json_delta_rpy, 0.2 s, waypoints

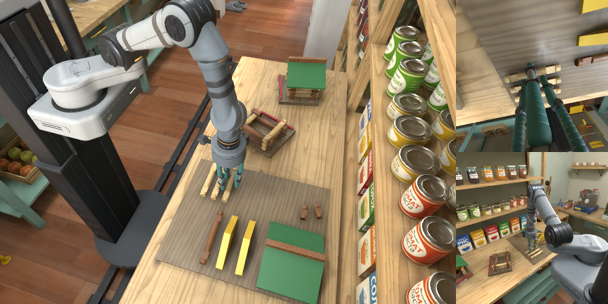R 507 12 33, 0 0 -100, 51 -86 0, 38. Base. Camera 668 -496 814, -20 61 -76, 95 30 -1

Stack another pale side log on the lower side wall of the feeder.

{"arm": {"position": {"x": 1.0, "y": 0.3, "z": -5.0}, "rotation": {"roll": 0.0, "pitch": -0.1, "yaw": 0.0}}}
